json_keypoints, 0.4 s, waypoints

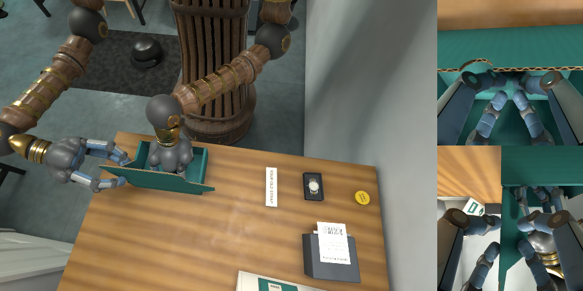R 768 -81 952, 0 88 -47, -71 33 62, 41, tips 0 -31 177, 28 0 176, 2 29 176, -35 0 176. L 719 29 826, 28 -6 -96, -66 71 -23, 19, tips 0 19 179, 21 0 180, 0 -20 179, -20 0 179. Base. Camera 881 234 1531, -38 -10 -92, -17 98 -4
{"right": {"points": [767.6, -186.5, 1008.2, 789.7, -90.8, 932.8, 746.6, -70.5, 970.5], "thumb": [0.0, -31.3, 177.4], "index": [28.5, -0.1, 176.0], "middle": [2.4, 29.0, 176.2], "ring": [-34.7, -0.5, 176.4]}, "left": {"points": [685.2, 35.7, 940.9, 705.6, 42.9, 821.2, 731.7, 14.8, 830.5], "thumb": [0.0, 19.2, 178.8], "index": [21.0, -0.1, 179.9], "middle": [-0.1, -19.8, 178.8], "ring": [-19.7, -0.1, 178.8]}, "base": [0.0, 0.0, 0.000]}

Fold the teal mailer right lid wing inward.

{"right": {"points": [768.9, -183.3, 1006.6, 787.1, -85.7, 934.5, 751.1, -68.8, 966.2], "thumb": [0.0, -25.3, 175.2], "index": [24.5, -0.1, 174.0], "middle": [0.0, 24.4, 173.8], "ring": [-28.8, 0.0, 174.7]}, "left": {"points": [683.5, 34.7, 929.0, 699.5, 46.1, 807.6, 734.9, 8.1, 820.5], "thumb": [0.0, 33.0, 183.7], "index": [19.8, -0.3, 178.7], "middle": [-0.1, -19.6, 178.6], "ring": [-19.2, -0.4, 178.7]}, "base": [0.0, 0.1, 0.000]}
